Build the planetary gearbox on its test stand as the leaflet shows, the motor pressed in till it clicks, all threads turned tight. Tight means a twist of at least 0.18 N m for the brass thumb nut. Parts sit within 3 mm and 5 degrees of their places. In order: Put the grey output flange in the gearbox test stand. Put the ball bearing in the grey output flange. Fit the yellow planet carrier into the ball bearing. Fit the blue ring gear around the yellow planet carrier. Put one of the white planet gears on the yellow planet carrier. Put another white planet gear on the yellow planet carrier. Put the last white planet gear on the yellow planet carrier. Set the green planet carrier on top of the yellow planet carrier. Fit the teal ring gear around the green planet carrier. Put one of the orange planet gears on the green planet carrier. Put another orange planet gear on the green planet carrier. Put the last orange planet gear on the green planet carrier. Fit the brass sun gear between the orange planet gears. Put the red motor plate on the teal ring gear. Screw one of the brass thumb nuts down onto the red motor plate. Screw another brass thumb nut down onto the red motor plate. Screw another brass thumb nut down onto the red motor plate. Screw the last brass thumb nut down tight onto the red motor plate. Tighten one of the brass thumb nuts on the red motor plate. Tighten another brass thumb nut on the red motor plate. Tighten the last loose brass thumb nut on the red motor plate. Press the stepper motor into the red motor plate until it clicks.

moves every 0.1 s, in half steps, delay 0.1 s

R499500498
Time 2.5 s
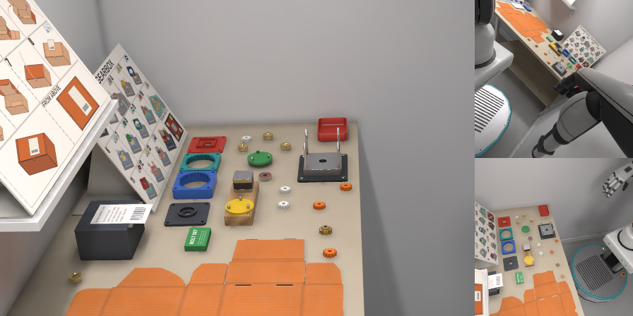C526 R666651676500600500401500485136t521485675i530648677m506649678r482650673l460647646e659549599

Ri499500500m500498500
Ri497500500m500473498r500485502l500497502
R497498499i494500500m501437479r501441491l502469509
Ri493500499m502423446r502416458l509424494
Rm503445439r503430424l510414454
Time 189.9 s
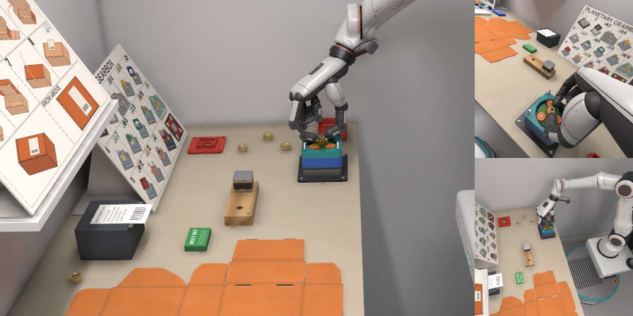C526 R533697670506595471402500481008t524545655i526585657m509564592r486560582l469559574e613585626

R502498499498500501500
R502498499
hold
R500498497506500501500
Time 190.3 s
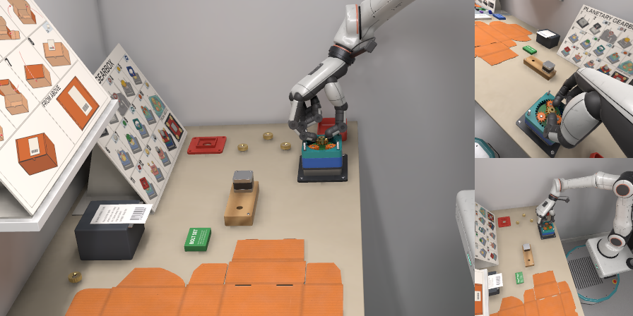C526 R533697670506595469402500481008t524545655i525585657m509564592r486560582l469559574e612586627

R504498492532496506500
R506498488555492513500
R506498488543494510500
R504502495
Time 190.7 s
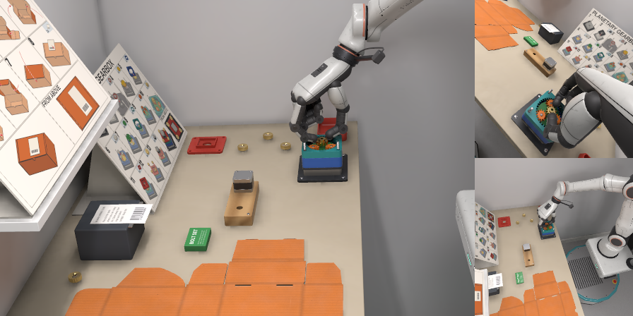C526 R533697670501600493403500477008t525545655i525585657m509564592r486560582l469559574e617582618

R500506500
R500508500
hold
hold
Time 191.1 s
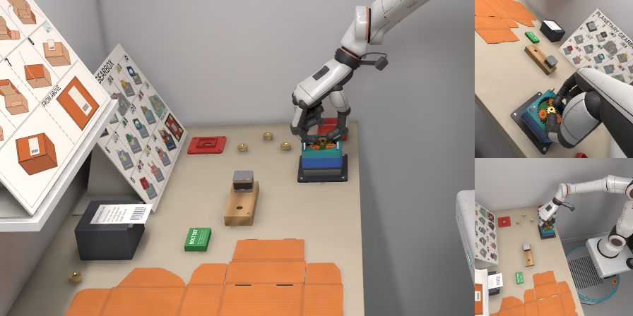C526 R533699670501600496403500477008t525545655i525585657m509564592r486560582l469559574e619582615

hold
hold
R500500497
R501500494501498502500
R502500496501490502500
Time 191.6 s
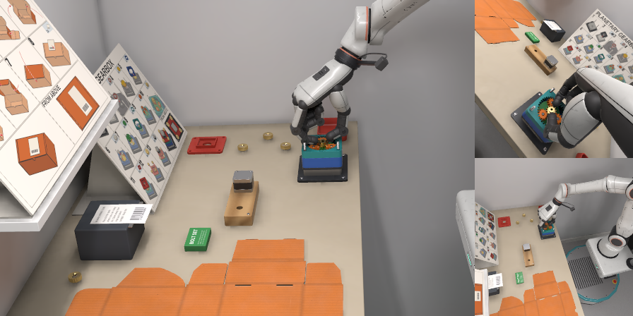C526 R533699669501600496403500477008t524545655i525585657m509564592r486560582l469559574e619582615

R504498499500488500500
R504500502499506498500
R504500502500524500500
R501498502500514500500
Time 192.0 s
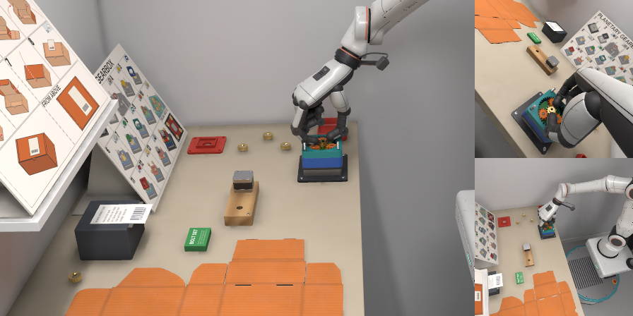C526 R534699670501600496403500477008t524546655i525586657m509564592r486560582l469559574e619582615

R498498501500492500500
R498500501500482500500
R497500500500484500500
R498498497500504500500
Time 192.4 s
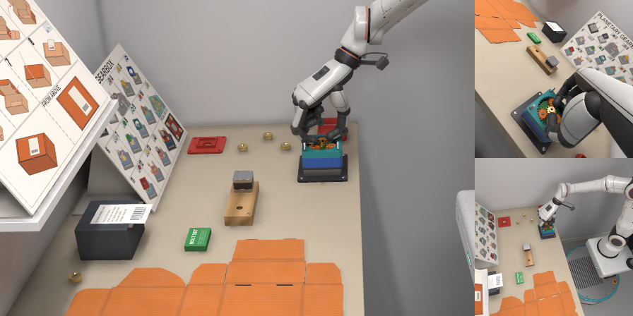C526 R533699670501600497404500473008t524546655i525586657m509564592r486560582l469559574e618582616

R499498496500524500500
R502498496500514500500
R502498496501494502500
R502500499501490502500
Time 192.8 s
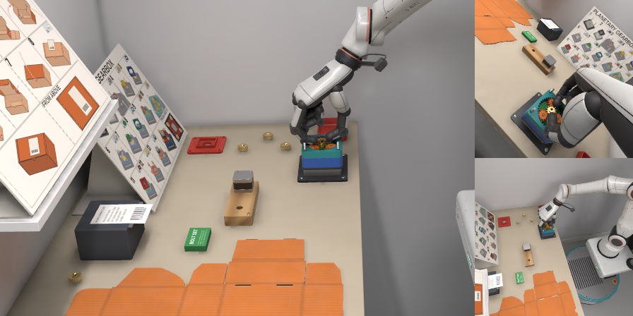C526 R533699669500600496402500480008t524546655i525586657m509564592r486560582l469559574e619581614

R501500502
R502498503
hold
hold
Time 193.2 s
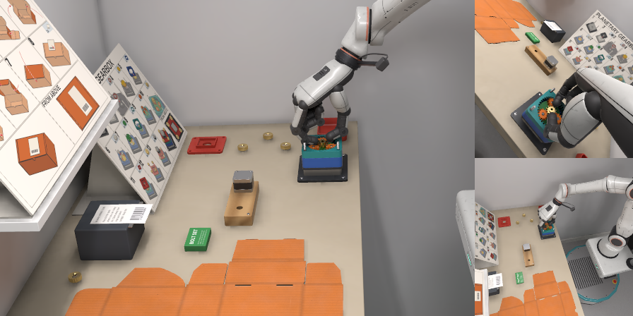C526 R533699670500600497403499477008t524546655i525586657m509564592r486560582l469559574e619582615

hold
hold
R502494499
R502490499
R500490500
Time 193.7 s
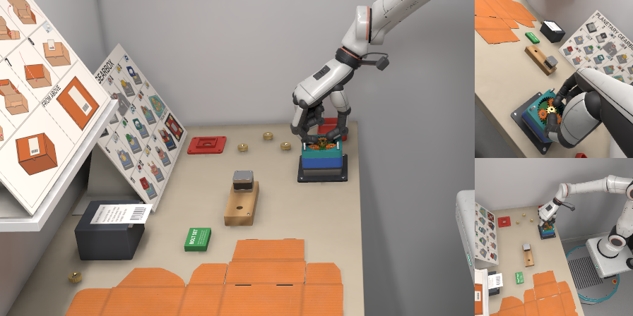C526 R533698670500600497403499477008t524546655i525586657m509564592r486560582l469559574e619581615

R499492498
hold
R502498499t501503499i501495498
hold
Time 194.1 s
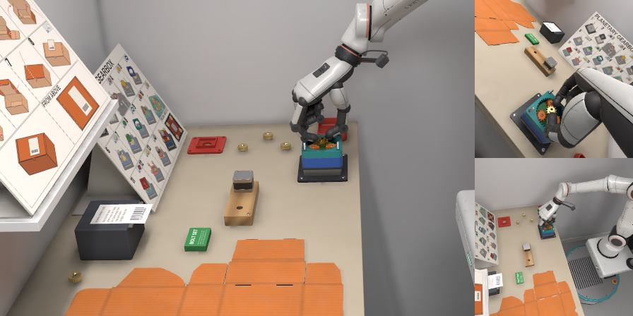C526 R533697670500600497403499477008t524546655i525586657m509564592r486560582l469559574e619581614

hold
R499500498503502498500
R499500498506504498500
R499502498506504501500
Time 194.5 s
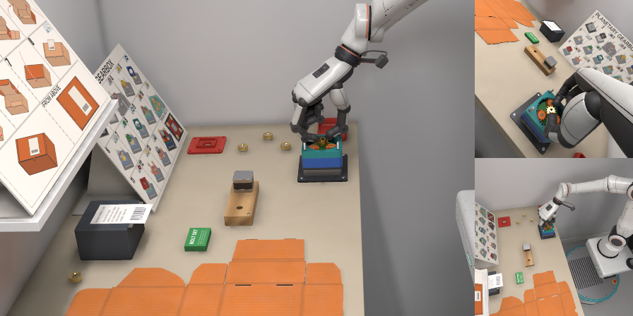C526 R533697670501600498403501478008t525545655i525585657m509564592r486560582l469559574e620581614

R500504500503502500500
R502506499
R502506499
hold
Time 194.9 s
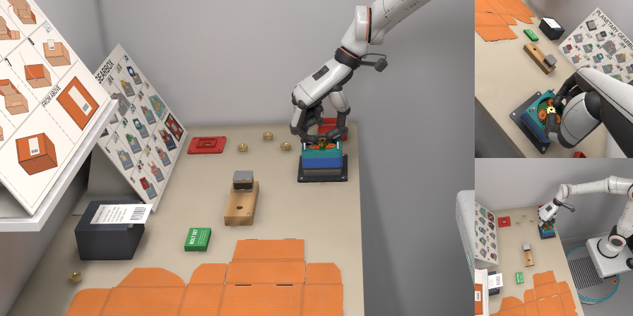C526 R533698670501600500402501479008t525545655i525585657m509564592r486560582l469559574e620581613

hold
hold
hold
R500500497
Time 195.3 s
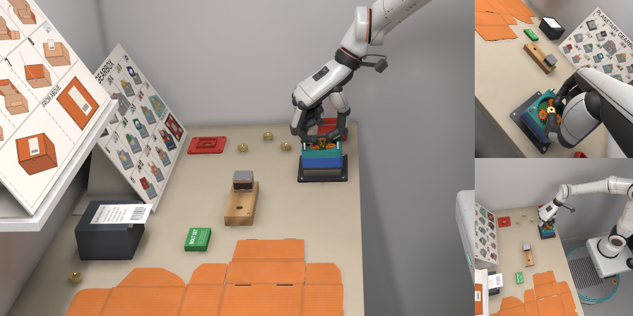C526 R533699670501600500402501479008t525545655i525585657m509564592r486560582l469559574e620581613

R502500496
R503498498500492500500
R504498499500488500500
R504500502500504500500
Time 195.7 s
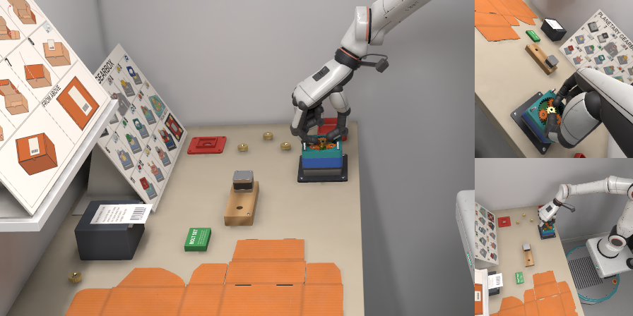C526 R533699669501600500403501475008t525545655i525585657m509564592r486560582l469559574e620581613

R502500503500522500500
R500500503500514500500
R498498501501494502500
R496498498500482500500
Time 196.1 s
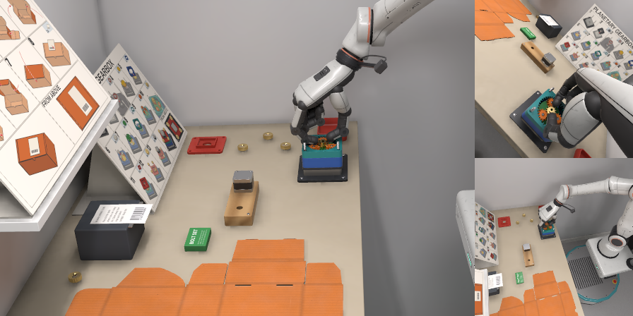C526 R533699670501600500402501482008t525545655i525585657m509564592r486560582l469559574e620581612

R496498498500484500500
R498500497500506500500
R502500496500524500500
R504498495500512500500
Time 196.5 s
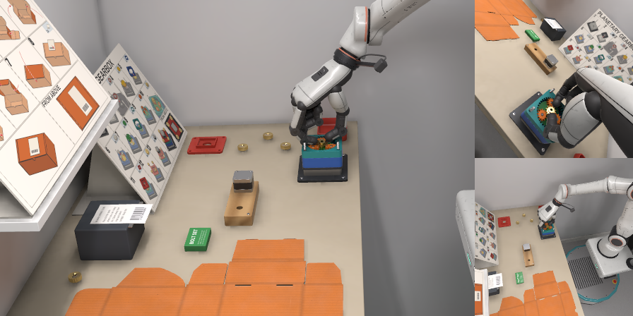C526 R533699670501600500402501480008t525545655i525584657m509564592r486560582l469559574e619581614

R505498496500494500500
R503500500500490500500
R501500502
hold
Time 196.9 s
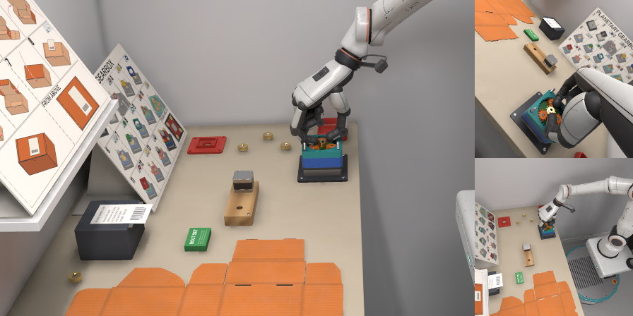C526 R533699669501600500402501479008t525545655i525585657m509564592r486560582l469559574e620581613

hold
hold
R502494499
R502490499
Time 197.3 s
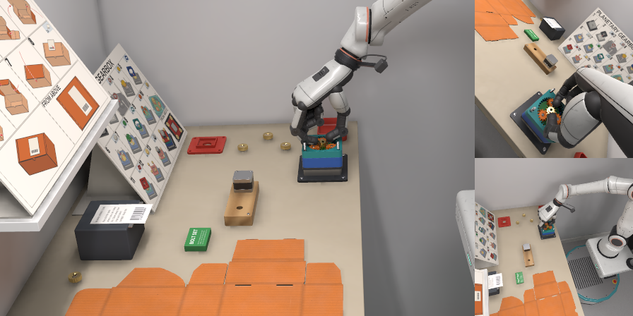C526 R533699669501600500402501479008t525545655i525584657m509564592r486560582l469559574e620581613

R500490500
R500492500t501505498i501495498
hold
R502496499
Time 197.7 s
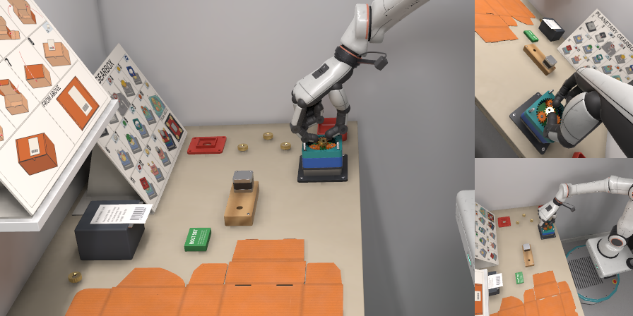C526 R533697669501600500402501479005t525546654i526583657m509564592r486560582l469559574e620581612

Rt500503499
Ri500496499
hold
Rt500503499
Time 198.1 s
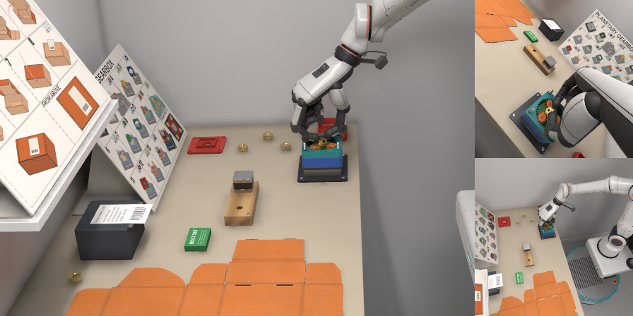C526 R533697669501600500402501479004t525548654i526582657m509564592r486560582l469559574e620581612

hold
Rt500502499i500498499
Rt501500500i500501500
Rt500499500
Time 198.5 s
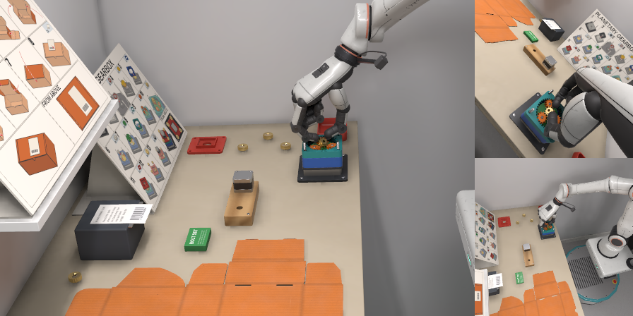C526 R533697669501600500402501479004t524548654i526582657m509564592r486560582l469559574e620581612

Rt500498500i500502500
Rt500495500i499506500m500500503r500499502l500499502
Rt500491500i499510499m500501505r500497504l501497504
Rt500494500m500500508r501496505l501497505
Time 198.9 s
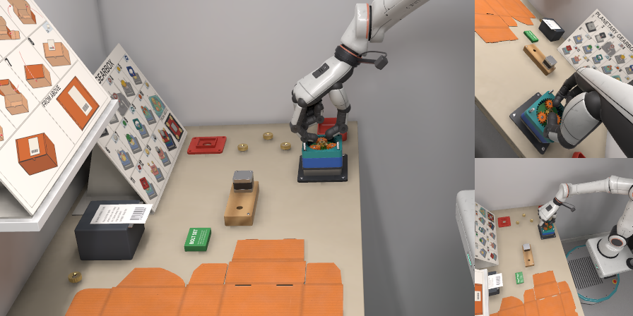C526 R533697669501600500402501479009t525544654i525586657m509564593r486559583l469558575e620581612

Rm500499508r501497505l501497504
Rm500499506r500500503l500500502
Rm500500503r500500503l501500503
Rm500500502r500500503
